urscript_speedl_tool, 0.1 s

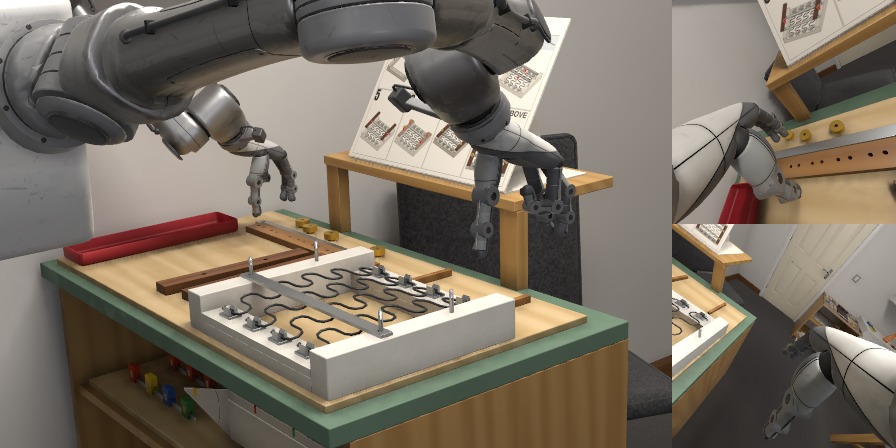R 186 357 1217, 0 100 0, 82 0 57, 104, tips 9 -10 133, 26 112 135, 7 113 135, -11 43 72. L -142 505 2020, 6 100 7, -54 9 -84, 75, tips 11 -6 134, 26 -96 136, 7 -97 135, -11 -43 71. Base. Camera 592, -1 26 96, 100 5 0

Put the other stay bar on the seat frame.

speedl(in_tool([0.000, 0.000, 0.000, 0.00, 0.00, 0.00]), a=5) # right
rq_move(0) # right
set_thumb([0.000, 0.000, 0.000]) # right
set_index([0.000, 0.000, 0.000]) # right
set_middle([0.000, 0.000, 0.000]) # right
set_ring([0.000, 0.000, 0.000]) # right
speedl(in_tool([-0.148, -0.181, 0.048, 0.07, -0.01, -0.13]), a=5) # left
rq_move(72) # left
set_thumb([0.000, 0.000, 0.000]) # left
set_index([0.000, 0.000, 0.000]) # left
set_middle([0.000, 0.000, 0.000]) # left
set_ring([0.000, 0.000, 0.000]) # left
set_base([0.000, 0.000, 0.00])
